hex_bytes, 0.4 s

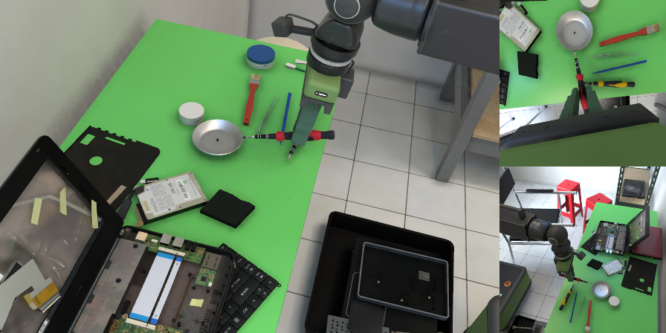R 123 605 644, -13 99 2, 17 0 99, 18. Camera 674, 5 73 68, 100 -6 0

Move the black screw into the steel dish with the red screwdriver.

8B084881E7F15FF7FFDA2
